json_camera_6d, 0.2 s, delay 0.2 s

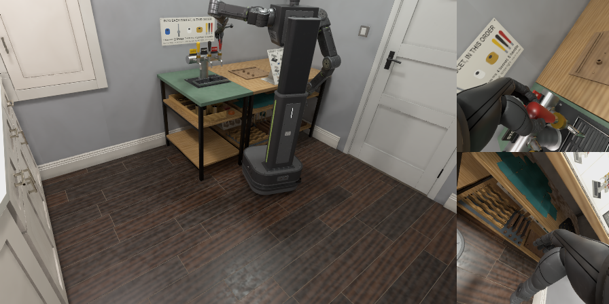R 641 -415 2263, 15 84 53, -41 -43 80, 81, tips 13 -10 103, 18 89 104, 3 90 105, -11 90 102, -24 88 86. L -66 -916 2192, -5 85 52, 28 52 -81, 23, tips 13 -21 104, 20 -56 106, 5 -56 105, -8 -34 54, -18 -32 49. Base. Camera 1515, 5 -84 -55
{"right": {"position": [0.641, -0.415, 2.263], "rotation": [-0.900, 0.336, -0.279, -0.410, -0.432, 0.804], "gripper": 0.081, "thumb": [0.013, -0.010, 0.103], "index": [0.018, 0.089, 0.104], "middle": [0.003, 0.090, 0.105], "ring": [-0.011, 0.090, 0.102], "little": [-0.024, 0.088, 0.086]}, "left": {"position": [-0.066, -0.916, 2.192], "rotation": [0.960, -0.105, 0.260, 0.276, 0.516, -0.811], "gripper": 0.023, "thumb": [0.013, -0.021, 0.104], "index": [0.020, -0.056, 0.106], "middle": [0.005, -0.056, 0.105], "ring": [-0.008, -0.034, 0.054], "little": [-0.018, -0.032, 0.049]}, "base": [0.000, 0.000, 0.000]}

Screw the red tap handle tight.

{"right": {"position": [0.641, -0.415, 2.264], "rotation": [-0.900, 0.335, -0.279, -0.410, -0.431, 0.804], "gripper": 0.081, "thumb": [0.013, -0.010, 0.103], "index": [0.018, 0.089, 0.104], "middle": [0.003, 0.090, 0.105], "ring": [-0.011, 0.090, 0.102], "little": [-0.024, 0.088, 0.086]}, "left": {"position": [-0.069, -0.918, 2.193], "rotation": [0.823, 0.345, -0.452, -0.566, 0.418, -0.711], "gripper": 0.007, "thumb": [0.015, -0.045, 0.097], "index": [0.018, -0.042, 0.102], "middle": [0.005, -0.047, 0.101], "ring": [-0.008, -0.034, 0.051], "little": [-0.017, -0.032, 0.046]}, "base": [0.000, 0.000, 0.000]}
